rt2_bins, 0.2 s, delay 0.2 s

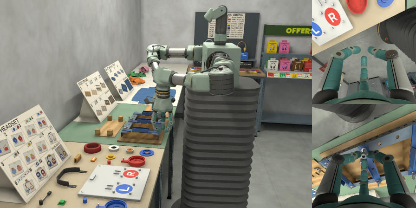R 348 -48 88, 0 0 -100, 85 53 0, 13, tips 0 -16 146, 13 7 147, -11 7 147. L 315 411 187, 0 0 -100, 0 -100 0, 21, tips 0 19 146, 16 -9 147, -16 -9 147. Base. Camera 276 1729 702, 5 -96 -29, -100 -6 1

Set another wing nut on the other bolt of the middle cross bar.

0 128 129 122 128 128 128 255 128 128 128 128 128 128 128 128 128 128 128 128 128 128 128 217 128 128 128 128 128 128 128 128 128 128 128 128
